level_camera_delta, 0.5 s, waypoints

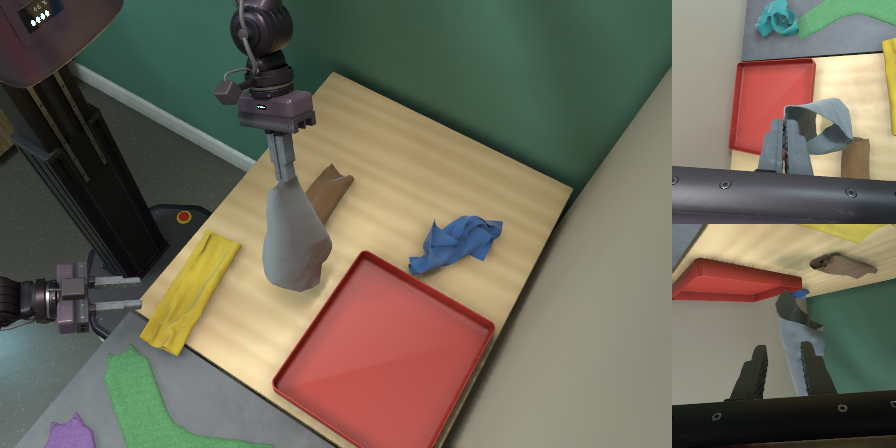R -331 973 395, 93 31 21, -22 0 98, 32. L -61 747 500, 13 81 -57, -76 45 47, 2. Base. Camera 1957, 2 88 48, 100 -2 0

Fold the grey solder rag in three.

R500500500 L500500500500500500498 B500500500
